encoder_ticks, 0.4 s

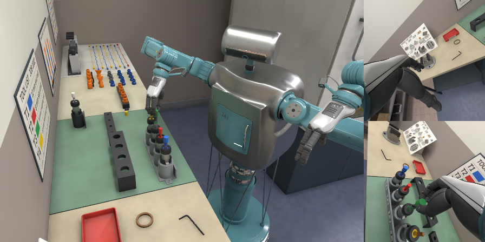R joints 129 57 -93 130 85 -74 55, 448 -169 1068, 0 0 -100, 93 36 0, 16, tips 15 31 124, 23 62 125, 7 62 125. L joints 38 90 32 120 102 -109 32, 339 411 1181, 0 0 -100, -100 0 0, 96, tips 15 12 123, 21 -106 124, 4 -106 125. Torso joints 235. Base. Camera 980 618 1604, -56 -65 -52, -77 63 4
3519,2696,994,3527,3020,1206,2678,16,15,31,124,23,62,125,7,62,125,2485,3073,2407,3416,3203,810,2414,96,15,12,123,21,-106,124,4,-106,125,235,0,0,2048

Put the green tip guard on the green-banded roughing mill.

3509,2700,989,3535,3005,1212,2685,1,15,39,122,23,59,125,6,56,123,2485,3073,2407,3417,3203,810,2414,96,15,12,123,21,-106,124,4,-106,125,235,0,0,2048
